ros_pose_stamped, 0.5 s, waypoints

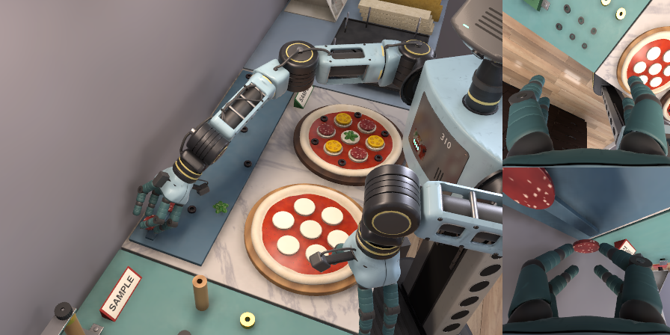R 734 -46 65, 67 19 -72, -27 96 0, 33, tips 18 -24 130, 19 25 131, -19 20 130, -19 -20 129. L 417 318 266, 0 0 -100, 0 -100 0, 112, tips 19 66 131, 19 -66 131, -19 -66 131, -19 66 131. Base. Camera 676 659 964, -16 -66 -73, -98 22 2
right_pose: {position: {x: 0.7338, y: -0.0463, z: 0.0651}, orientation: {x: -0.128, y: 0.919, z: 0.051, w: 0.370}}
right_gripper: {position: 0.0332}
right_thumb: {thumb_x: 0.0182, thumb_y: -0.0245, thumb_z: 0.1304}
right_index: {index_x: 0.0186, index_y: 0.0249, index_z: 0.1310}
right_middle: {middle_x: -0.0186, middle_y: 0.0197, middle_z: 0.1295}
right_ring: {ring_x: -0.0186, ring_y: -0.0197, ring_z: 0.1294}
left_pose: {position: {x: 0.4169, y: 0.3180, z: 0.2662}, orientation: {x: 1.000, y: 0.000, z: -0.001, w: 0.001}}
left_gripper: {position: 0.1117}
left_thumb: {thumb_x: 0.0186, thumb_y: 0.0661, thumb_z: 0.1310}
left_index: {index_x: 0.0186, index_y: -0.0661, index_z: 0.1310}
left_middle: {middle_x: -0.0186, middle_y: -0.0661, middle_z: 0.1310}
left_ring: {ring_x: -0.0186, ring_y: 0.0661, ring_z: 0.1310}
base: {forward: 0.0000, left: 0.0000, turn_left: 0.000}

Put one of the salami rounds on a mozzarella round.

right_pose: {position: {x: 0.6882, y: -0.0270, z: 0.0794}, orientation: {x: -0.128, y: 0.919, z: 0.051, w: 0.370}}
right_gripper: {position: 0.0176}
right_thumb: {thumb_x: 0.0182, thumb_y: -0.0209, thumb_z: 0.1296}
right_index: {index_x: 0.0186, index_y: 0.0179, index_z: 0.1291}
right_middle: {middle_x: -0.0186, middle_y: 0.0178, middle_z: 0.1295}
right_ring: {ring_x: -0.0186, ring_y: -0.0177, ring_z: 0.1294}
left_pose: {position: {x: 0.4170, y: 0.3182, z: 0.2662}, orientation: {x: 1.000, y: 0.000, z: -0.001, w: 0.000}}
